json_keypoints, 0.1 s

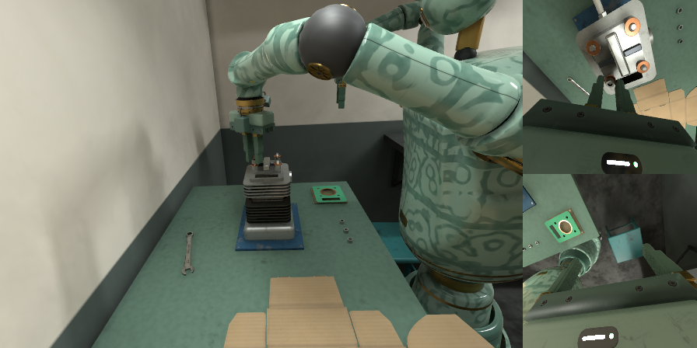R 301 -412 297, 0 0 -100, 0 -100 0, 110. L 542 23 226, 0 0 -100, -87 49 0, 21. Base. Camera 380 678 458, 20 -90 -38, -98 -19 -6
{"right": {"points": [301.0, -411.6, 417.3, 301.2, -346.7, 297.2, 301.2, -476.7, 297.3]}, "left": {"points": [542.1, 23.1, 346.5, 523.7, 32.7, 226.5, 559.6, 12.6, 226.5]}, "base": [0.0, 0.0, 0.000]}

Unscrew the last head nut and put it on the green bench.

{"right": {"points": [301.0, -411.5, 417.3, 301.1, -346.6, 297.3, 301.1, -476.6, 297.4]}, "left": {"points": [542.2, 22.5, 346.9, 530.9, 39.9, 227.0, 552.3, 4.9, 226.9]}}
